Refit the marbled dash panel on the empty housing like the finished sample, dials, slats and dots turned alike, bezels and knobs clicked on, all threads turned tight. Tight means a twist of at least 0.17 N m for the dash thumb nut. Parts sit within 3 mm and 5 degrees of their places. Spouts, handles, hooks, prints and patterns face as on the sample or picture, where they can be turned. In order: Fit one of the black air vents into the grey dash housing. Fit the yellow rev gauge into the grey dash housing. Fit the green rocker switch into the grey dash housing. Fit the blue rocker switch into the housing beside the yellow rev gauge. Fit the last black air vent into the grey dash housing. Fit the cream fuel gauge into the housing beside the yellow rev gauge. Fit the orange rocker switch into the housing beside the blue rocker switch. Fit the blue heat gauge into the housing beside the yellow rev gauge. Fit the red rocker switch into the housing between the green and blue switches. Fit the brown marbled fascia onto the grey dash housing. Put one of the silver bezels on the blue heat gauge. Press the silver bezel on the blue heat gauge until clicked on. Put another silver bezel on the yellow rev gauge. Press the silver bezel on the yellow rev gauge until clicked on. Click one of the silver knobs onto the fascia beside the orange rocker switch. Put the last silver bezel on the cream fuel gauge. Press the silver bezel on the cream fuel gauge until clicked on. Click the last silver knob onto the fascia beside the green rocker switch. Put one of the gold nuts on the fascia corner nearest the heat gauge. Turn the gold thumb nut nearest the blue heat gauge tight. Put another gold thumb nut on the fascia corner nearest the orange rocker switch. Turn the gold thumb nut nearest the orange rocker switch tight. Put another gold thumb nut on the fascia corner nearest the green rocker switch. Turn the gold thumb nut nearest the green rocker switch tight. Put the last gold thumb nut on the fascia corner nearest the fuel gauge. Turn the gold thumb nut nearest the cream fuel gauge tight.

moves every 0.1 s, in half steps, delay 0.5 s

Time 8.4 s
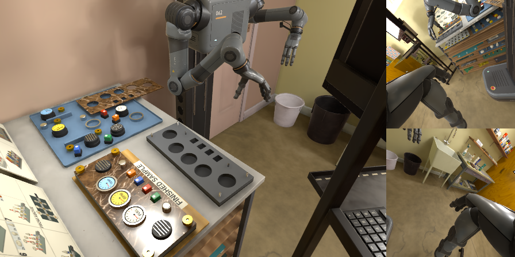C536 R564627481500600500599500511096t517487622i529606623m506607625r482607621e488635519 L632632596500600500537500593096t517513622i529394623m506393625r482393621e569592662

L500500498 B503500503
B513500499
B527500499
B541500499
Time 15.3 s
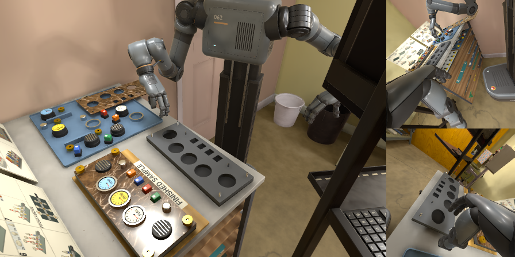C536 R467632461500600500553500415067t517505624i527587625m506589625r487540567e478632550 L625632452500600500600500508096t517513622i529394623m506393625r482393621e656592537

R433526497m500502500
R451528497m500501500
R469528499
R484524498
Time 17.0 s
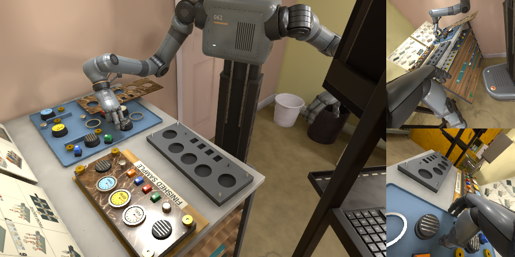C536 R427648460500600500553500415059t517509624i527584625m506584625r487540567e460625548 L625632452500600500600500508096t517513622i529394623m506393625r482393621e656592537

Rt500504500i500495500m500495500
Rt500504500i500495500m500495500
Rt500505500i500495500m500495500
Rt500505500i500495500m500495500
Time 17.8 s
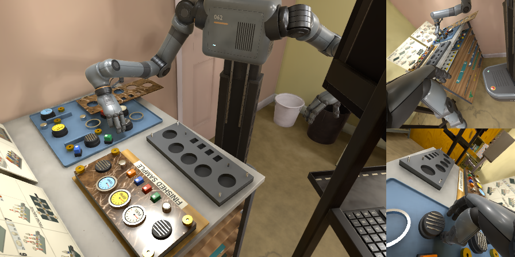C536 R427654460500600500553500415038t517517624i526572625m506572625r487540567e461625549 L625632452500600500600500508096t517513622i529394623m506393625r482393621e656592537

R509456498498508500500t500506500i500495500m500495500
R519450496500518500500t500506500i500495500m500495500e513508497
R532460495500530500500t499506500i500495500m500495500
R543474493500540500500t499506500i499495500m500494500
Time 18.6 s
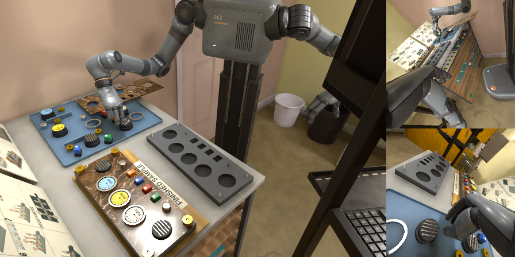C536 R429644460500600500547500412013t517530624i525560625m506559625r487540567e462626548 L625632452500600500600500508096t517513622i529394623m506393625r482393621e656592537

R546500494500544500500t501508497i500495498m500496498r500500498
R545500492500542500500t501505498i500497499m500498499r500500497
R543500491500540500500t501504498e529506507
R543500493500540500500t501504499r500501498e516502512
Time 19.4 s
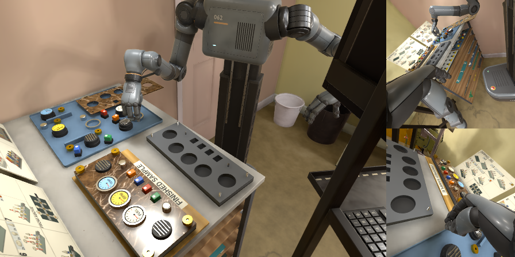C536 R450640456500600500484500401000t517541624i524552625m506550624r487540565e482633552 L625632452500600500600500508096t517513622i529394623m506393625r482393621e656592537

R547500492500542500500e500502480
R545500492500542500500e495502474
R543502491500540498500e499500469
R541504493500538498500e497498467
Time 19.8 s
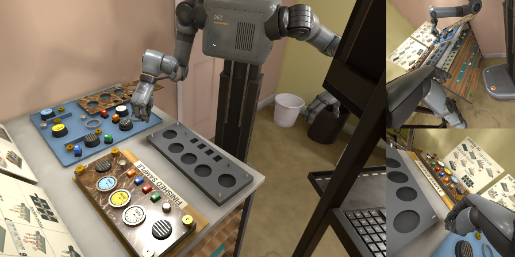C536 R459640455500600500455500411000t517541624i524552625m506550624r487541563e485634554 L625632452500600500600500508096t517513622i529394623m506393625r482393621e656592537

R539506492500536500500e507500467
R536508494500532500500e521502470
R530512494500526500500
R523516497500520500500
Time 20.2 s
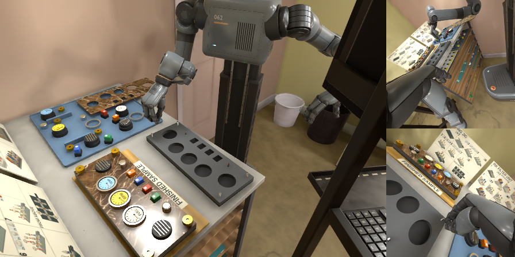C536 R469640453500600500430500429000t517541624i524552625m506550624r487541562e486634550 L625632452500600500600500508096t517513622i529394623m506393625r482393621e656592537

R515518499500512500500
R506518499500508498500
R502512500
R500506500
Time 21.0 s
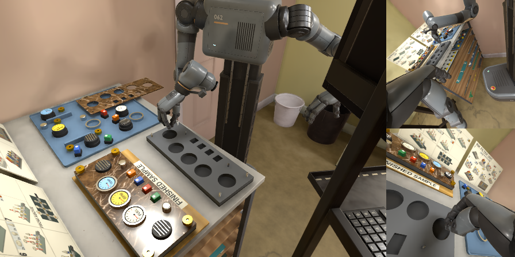C536 R481644451500600499408500460000t517541624i524552625m506550624r487541562e491634542 L625632452500600500600500508096t517513622i529394623m506393625r482393621e656592537

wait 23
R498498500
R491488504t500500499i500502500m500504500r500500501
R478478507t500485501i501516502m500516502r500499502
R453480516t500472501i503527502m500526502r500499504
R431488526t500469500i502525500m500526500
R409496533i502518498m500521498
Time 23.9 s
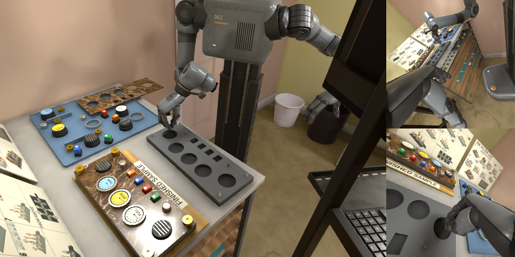C536 R481645451500600500408500460000t517541624i524552625m506550624r487541562e492635542 L625632452500600500600500508096t517513622i529394623m506393625r482393621e656592537

R395498538i501511498e460494540
R391500539
R391500537m500502500
R402502536
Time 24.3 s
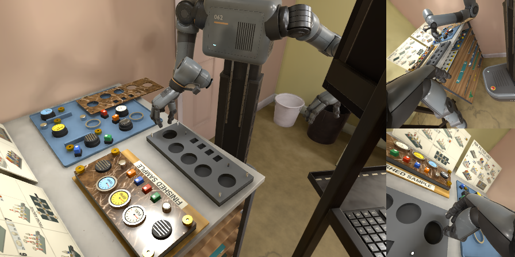C536 R474642453500600500408500460032t517522625i526572627m506570626r487540565e490634543 L625632452500600500600500508096t517513622i529394623m506393625r482393621e656592537

R415506530
R433514524
R449522517
R471526510e491494521
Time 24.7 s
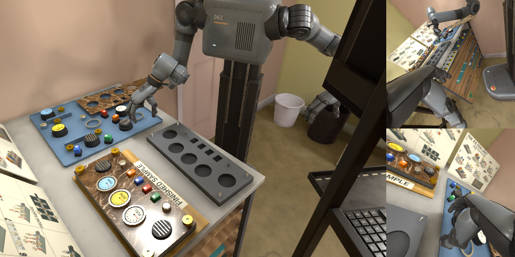C536 R452641461501600500408501460062t517507624i527586625m506586624r487540566e483633551 L625632452500600500600500508096t517513622i529394623m506393625r482393621e656592537

R489522506
R498512502
R500506500
hold
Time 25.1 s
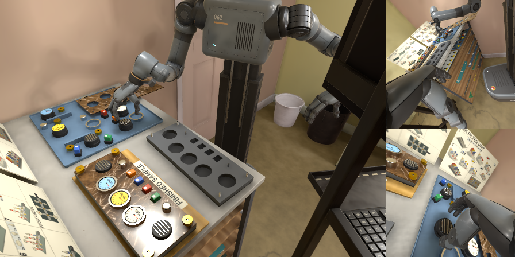C536 R435644467501600500408501460063t516507624i527586625m506586624r487540566e478632557 L625632452500600500600500508096t517513622i529394623m506393625r482393621e656592537

hold
hold
R504510501t500506500i500495500m500495500
R506522499
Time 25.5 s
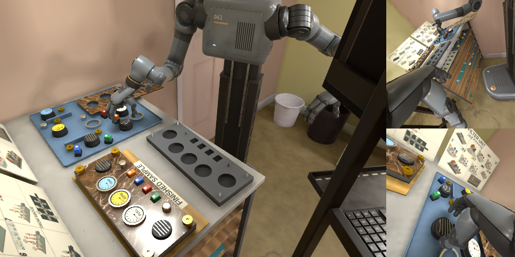C536 R432647468501600500408500460063t516507624i527586625m506586624r487540566e477631560 L625632452500600500600500508096t517513622i529394623m506393625r482393621e656592537

R504528499i500495500m500495500
R502526500t500504500i500495500m500495500
R500518500t500504500i500495500m500495500
Rt500504500i500495500m500495500
Rt500504500i500495500m500501500
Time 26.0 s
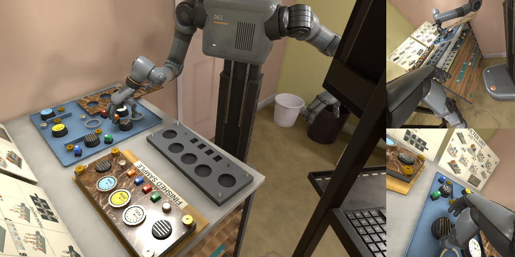C536 R432648468501600500408500460061t517508624i527585625m506585624r487540566e478631560 L625632452500600500600500508096t517513622i529394623m506393625r482393621e656592537

Rt500499500i500495500
Rt501506499i500498499m500497499
Rt501513498i500495499m500492499r500500497
Rt502520497i499492499m500490498
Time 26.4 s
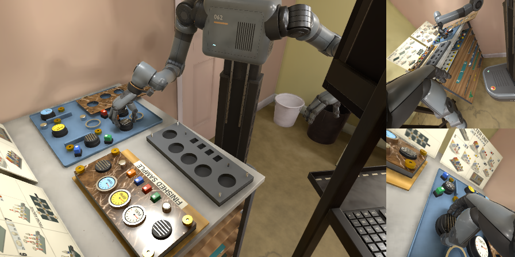C536 R433654468501600500408500460048t517514624i526578625m506578624r487540566e479631561 L625632452500600500600500508096t517513622i529394623m506393625r482393621e656592537

R500498500i499491499r500500497
R500494500t501519497i499490498m500491498r500500497
R500488500r500500497
R500480500r500500497
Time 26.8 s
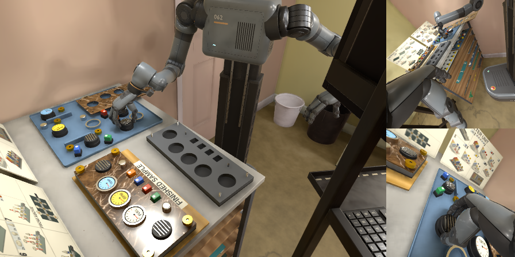C536 R433654468501600500408500460045t517515623i526576625m506577624r487540566e479631561 L625632452500600500600500508096t517513622i529394623m506393625r482393621e656592537

R502470500r500500497
R509454498500492500500
R520446492500480500500t502519497r500501498
R540456486502466500500
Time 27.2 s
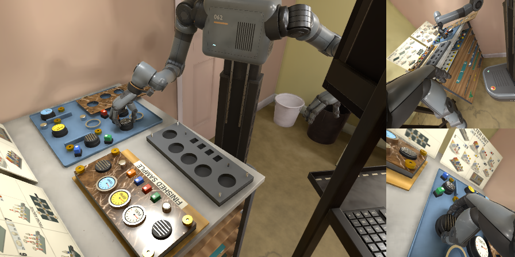C536 R433653468501600500408500460042t516517623i526575625m506576624r487540562e479631561 L625632452500600500600500508096t517513622i529394623m506393625r482393621e656592537

R555472482500452500500
R564484481500444500500r500501499e482490525
R566494480500442500500
R566498480500442500500
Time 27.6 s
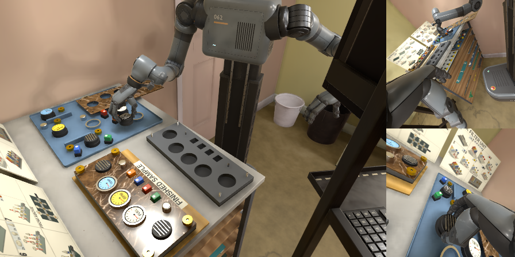C536 R434645468500600499410500457042t516517623i526575624m506576624r487540559e478631560 L625632452500600500600500508096t517513622i529394623m506393625r482393621e656592537

R566500478500442500500
R566500478500442498500
R566498478498442498500
R566498478498442498500
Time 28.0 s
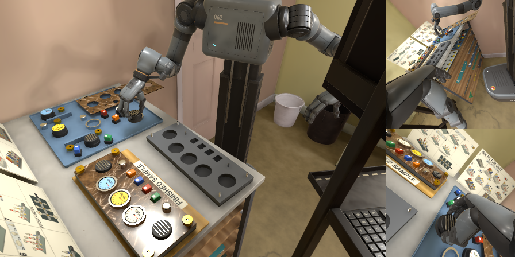C536 R446640464500600500431500428042t516517624i526575624m506576624r487542557e475630562 L625632452500600500600500508096t517513622i529394623m506393625r482393621e656592537

R564500479500444500500
R558504480500450500500
R551506483500456498500
R542512487500462498500
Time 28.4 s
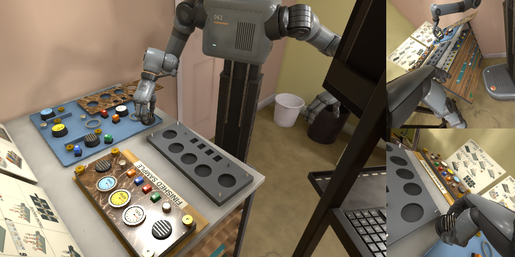C536 R461640459500600500468500405042t516517624i526575624m506576624r487542557e471628565 L625632452500600500600500508096t517513622i529394623m506393625r482393621e656592537

R533516489498470498500
R520518492498482498500
R509518496500492500500
R502514498500496500500
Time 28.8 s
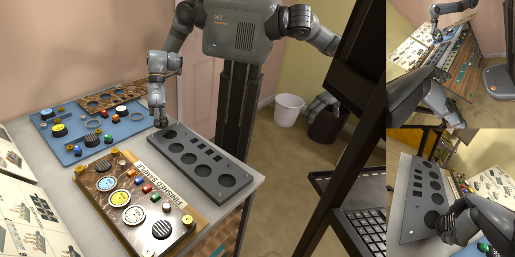C536 R474640455499600500507500400042t516517624i526575624m506576624r487542557e465626562 L625632452500600500600500508096t517513622i529394623m506393625r482393621e656592537

hold
hold
Rt503519497m500490498r500501499
R502500500
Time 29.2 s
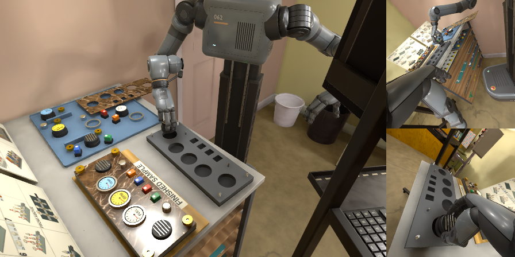C536 R480644453500600500526500403042t516517624i526575624m506576624r487542557e463625560 L625632452500600500600500508096t517513622i529394623m506393625r482393621e656592537

hold
hold
hold
R503504497511502498500
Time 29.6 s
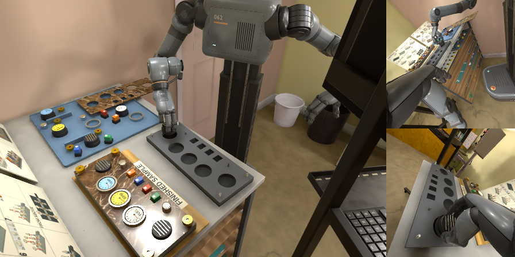C536 R480645453500600500527500404042t516517624i526575624m506576624r487542557e463625560 L625632452500600500600500508096t517513622i529394623m506393625r482393621e656592537

R506510491519504496500
R504514491515504497500
R500512492
R497508493
R495504493
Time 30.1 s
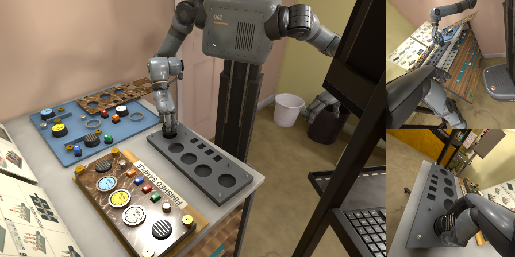C536 R480645453500600500527500404042t517516624i526575624m506575625r486543556e463625560 L625632452500600500600500508096t517513622i529394623m506393625r482393621e656592537

R497508495496500501500
R500512500493500503500
R503518507489500506500
R506524511486500507500
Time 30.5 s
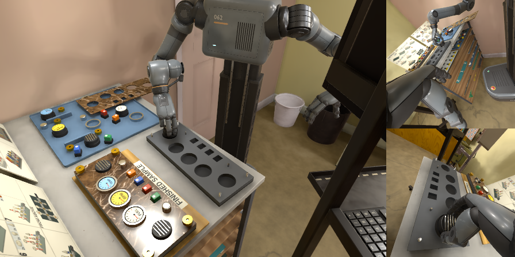C536 R481648452502599510525509404042t517516624i526575624m506575625r486543556e462625554 L625632452500600500600500508096t517513622i529394623m506393625r482393621e656592537

R504516509489500504500
hold
hold
hold
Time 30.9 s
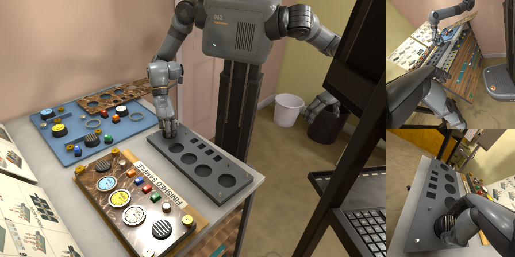C536 R480649451501600507525506403042t517516624i526574624m506574624r486543556e462625555 L625632452500600500600500508096t517513622i529394623m506393625r482393621e656592537

R500500500500500498500t501515497i500494499m500494498
R500500500501500496500t500505500i500498500m500498500
Rt500499500i500501500m500501500
R500502500t500498500i500501500m500501500
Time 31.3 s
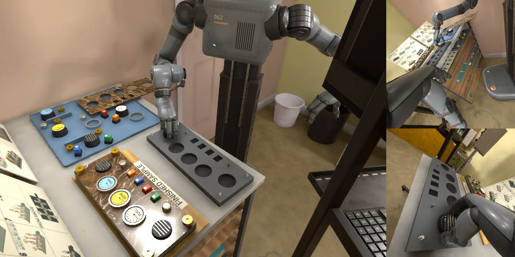C536 R481653452498600500524500403042t517516624i526575624m506575625r486543556e465626561 L625632452500600500600500508096t517513622i529394623m506393625r482393621e656592537

R500506500t500498500i500502500m500502500
R500510500t500498500i500502500m500502500
Rt500495500i501506500m500507500r500499502
Rt500492500i501510500m500511500r500499505
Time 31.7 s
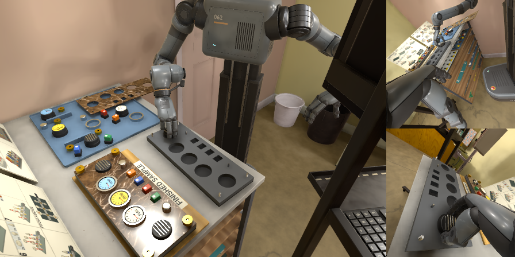C536 R481653452500600500524500403044t517515624i526575624m506576625r486543556e464626561 L625632452500600500600500508096t517513622i529394623m506393625r482393621e656592537

Rt500491500i501511500m500511500r500497506
Rt500491500i501508500m500508500r500498506
R500508502i500505500m500506500r500499505
R500500500t500494499i500501500r500500504
R500492500t500499499i500498500m500501500
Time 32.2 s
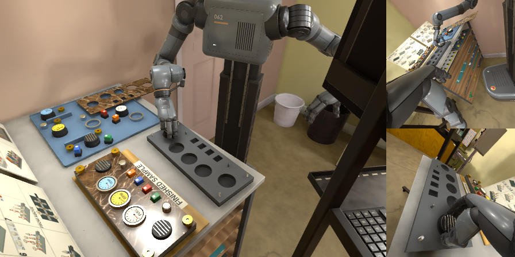C536 R481653452500600500524500403049t517513624i526578624m506578624r486543557e464626561 L625632452500600500600500508096t517513622i529394623m506393625r482393621e656592537

R500478498t500507500i500496500m500497500
R496468499t501515501i500493501m500492500r500501498
R479458502500502500500t500502500i500498500m500498500r500500501
R456454503500506500500t500497500r500500501
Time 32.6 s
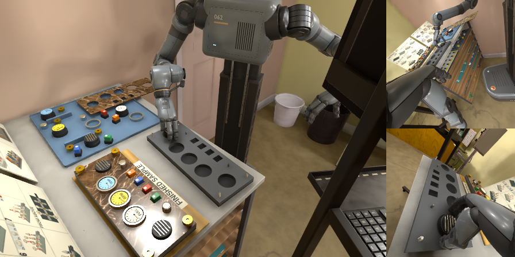C536 R481653452500600500524500403067t517506624i527589624m506588624r487540564e465626561 L625632452500600500600500508096t517513622i529394623m506393625r482393621e656592537

R423466503500510500500
R395482503500514500500i500501500
R382492505500516500500e482486508
R378498506500516500500e482488506
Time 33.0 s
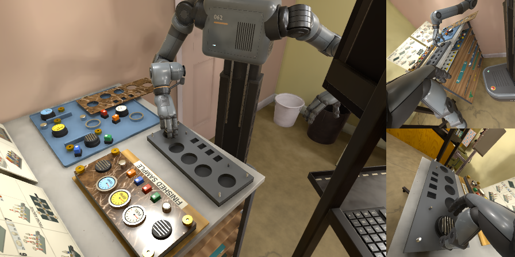C536 R481649452500600500524500403060t517510624i527586625m506586624r487540566e464625560 L625632452500600500600500508096t517513622i529394623m506393625r482393621e656592537

R378500506500516500500e479486502
R378500506500516500500
R378500504500516502500
R378500506500516502500
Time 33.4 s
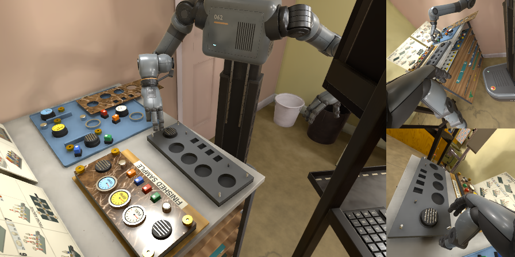C536 R466642452500600500518500402062t517507624i527586625m506587624r487540567e459622560 L625632452500600500600500508096t517513622i529394623m506393625r482393621e656592537

R378500506500516500500
R378500506500518500500
R382500505500518502500
R386500505500516502500
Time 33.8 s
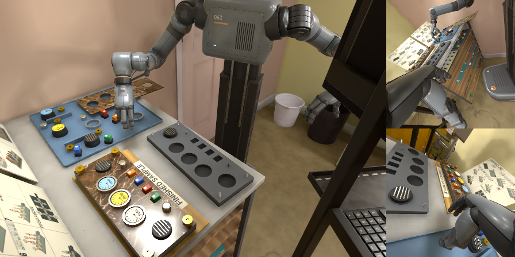C536 R440641453501600500506500400063t517507624i527586625m506587624r487540567e454619560 L625632452500600500600500508096t517513622i529394623m506393625r482393621e656592537

R390500504500514502500
R397500504500514502500
R407500504500512500500
R417502504500512500500
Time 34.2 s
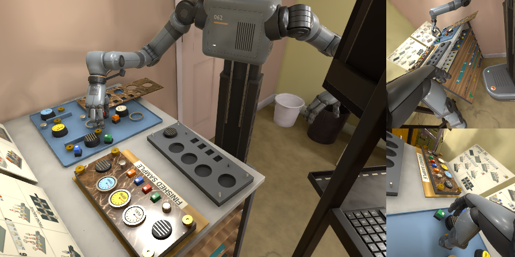C536 R413641454501600500493500400063t517507624i527586625m506587624r487540567e448615557 L625632452500600500600500508096t517513622i529394623m506393625r482393621e656592537

R430506503502510502500
R444514502502508502500
R459518501500506502500
R471522500
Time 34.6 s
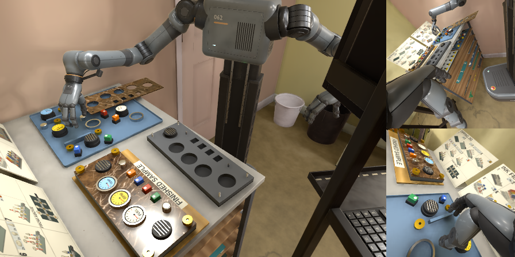C536 R389641455501600500482500402063t517507624i527586625m506587624r487540567e442610550 L625632452500600500600500508096t517513622i529394623m506393625r482393621e656592537

R484522500500502502500
R492520500
R498514500
hold
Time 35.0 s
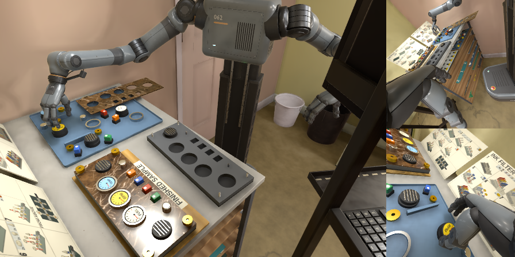C536 R373643456501600500475501403063t517507624i527586625m506587624r487540567e438605543 L625632452500600500600500508096t517513622i529394623m506393625r482393621e656592537

R500502500
hold
hold
hold
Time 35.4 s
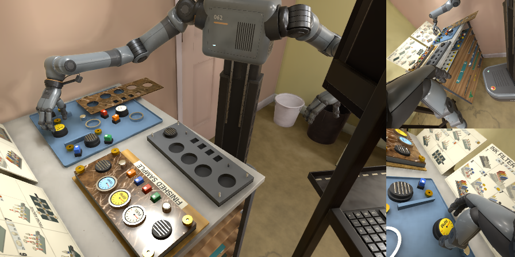C536 R369647456500600500473500404063t517507624i527586625m506587624r487540567e438604540 L625632452500600500600500508096t517513622i529394623m506393625r482393621e656592537

R498508502t500505500i500495500m500495501
R495518505
R495522503t500505500i500495500m500495500
R498522502t500504500i500495500m500495500
R500514500t500504500i500495500m500495500
Rt500504500i500495500m500495500
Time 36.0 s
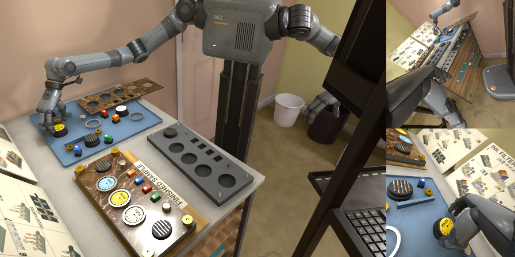C536 R368648456500600500473500404063t517507624i527586625m506587624r487540567e438604540 L625632452500600500600500508096t517513622i529394623m506393625r482393621e656592537

Rt500504500i500495500m500495500
Rt500499500i500499500m500499500
Rt500507499i500498499m500497499r500500499
Rt501515498i500495499m500494498r500500497
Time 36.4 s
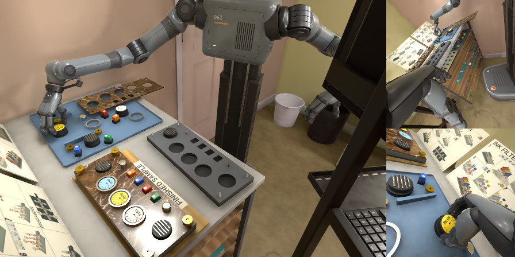C536 R368653457500600500473500404051t517513624i527580625m506581625r487540567e439605539 L625632452500600500600500508096t517513622i529394623m506393625r482393621e656592537

Rt501520497i499492499m500492498
Rt501518497r500500497
R500494500t501519497i499490499m500490498r500500497
R500488500r500500497
R500478500t502518497r500500497
